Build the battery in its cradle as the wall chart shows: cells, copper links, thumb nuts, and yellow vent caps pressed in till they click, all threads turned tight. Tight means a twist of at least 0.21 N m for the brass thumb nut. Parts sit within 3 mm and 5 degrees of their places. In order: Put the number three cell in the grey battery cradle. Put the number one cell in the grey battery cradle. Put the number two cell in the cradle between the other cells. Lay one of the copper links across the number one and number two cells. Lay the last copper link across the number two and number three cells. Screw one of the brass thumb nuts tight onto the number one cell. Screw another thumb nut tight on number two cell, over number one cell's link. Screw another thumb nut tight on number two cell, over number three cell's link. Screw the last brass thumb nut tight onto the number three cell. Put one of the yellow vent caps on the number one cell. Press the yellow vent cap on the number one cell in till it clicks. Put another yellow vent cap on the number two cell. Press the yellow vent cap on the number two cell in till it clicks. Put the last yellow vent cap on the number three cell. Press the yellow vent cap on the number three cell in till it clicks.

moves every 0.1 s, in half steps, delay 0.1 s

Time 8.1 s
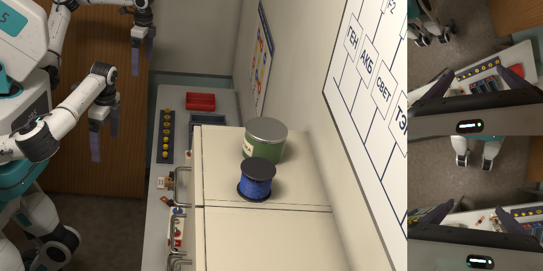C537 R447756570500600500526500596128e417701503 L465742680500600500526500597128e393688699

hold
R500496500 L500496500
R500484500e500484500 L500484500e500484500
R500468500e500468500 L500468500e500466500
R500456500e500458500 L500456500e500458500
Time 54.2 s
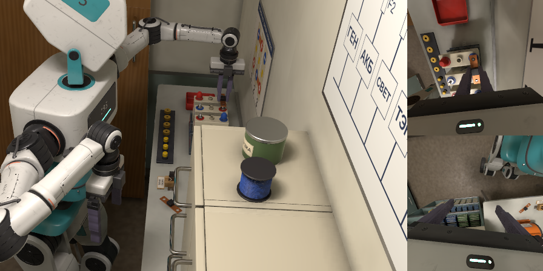C537 R461746482500600500522500597128e419700424 L545772681500600500600500504021e470709689

L500516500
hold
L500502500
hold
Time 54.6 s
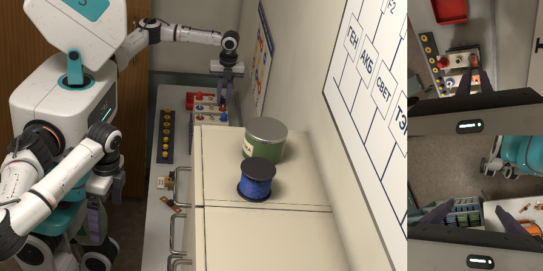C537 R461746482500600500522500597128e419700424 L545775681500600500600500504021e470709690

hold
L500502500
L500504500
hold
hold
L500500500
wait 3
L500500500500500500510
L500500500500500500509
hold
hold
L500492500
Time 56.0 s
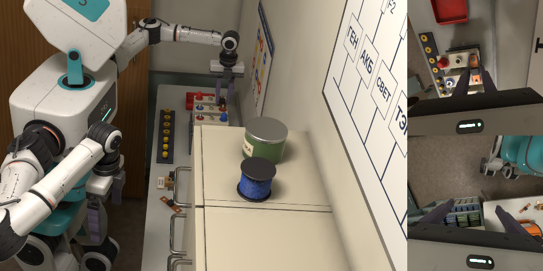C537 R461746482500600500522500597128e419700424 L545775681500600500600500504031e470709690

L500472498
L496456487500498500506
L486454461500494500500
L477460433500490500500
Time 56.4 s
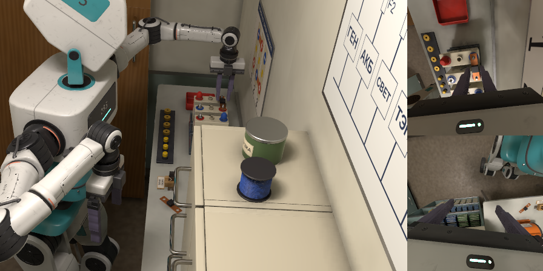C537 R461746482500600500522500597128e419700424 L544769680500600500600500505030e470709690

L467476407500484502500
L462492392500480502500
L458506387500480500500
L458516389498480502500
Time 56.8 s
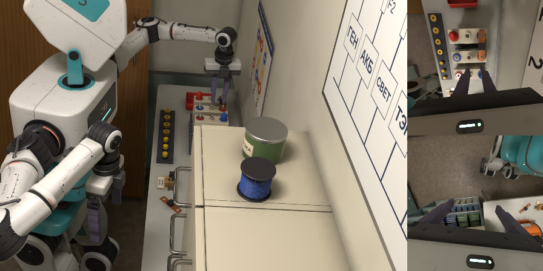C537 R461746482500600500522500597128e419700424 L538764661500600501599499516030e469708690

L458526391498478502500
L458532391498478502500e527494486
L458538391498478502500e536488480
L457542395498478502500
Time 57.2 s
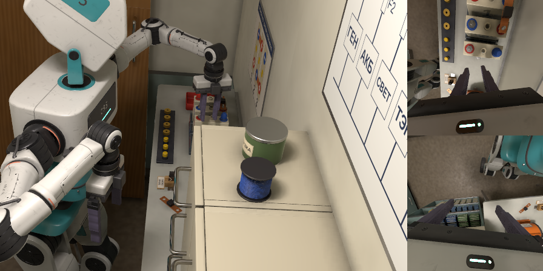C537 R461746482500600500522500597128e419700424 L528769637500600501595499532036e474708688

L459546398498478500500
L458550400498476500500
L458552400498476502500
L458554401498478502500
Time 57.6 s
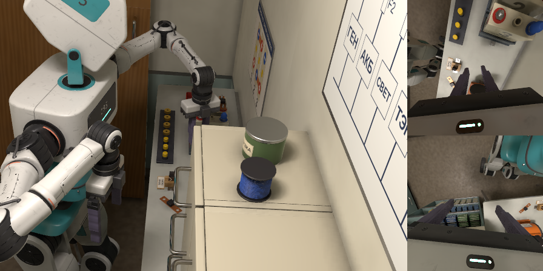C537 R461746482500600500522500597128e419700424 L519779614501600501588499548036e485707680

L458556403498478500500
L458556403498478500500e566516422
L460554404498480500500
L463552410498484500500
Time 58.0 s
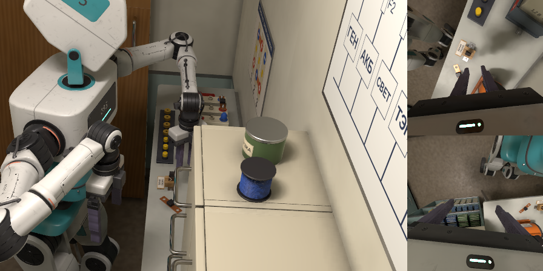C537 R461746482500600500522500597128e419700425 L510791592500600501579499562036e501711665

L467550423498486502500
L475544443498488502500
L486534465
L493524483
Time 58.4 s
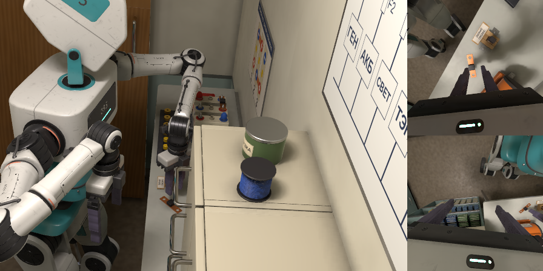C537 R461746482500600500522500597128e419700424 L503802575500600500571500570036e510718647

hold
L500502500
L500500500500498500500
hold
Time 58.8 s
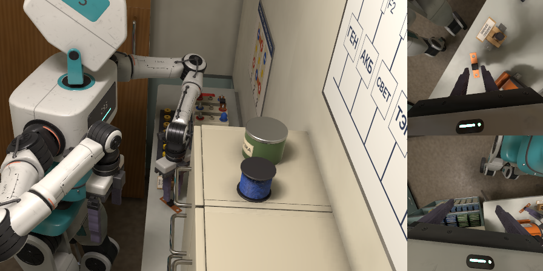C537 R461746482500600500522500597128e418700424 L502805573500600500571500570036e511720645

hold
L500524502500502500500
L498548502e499520492
L498546502e499520492
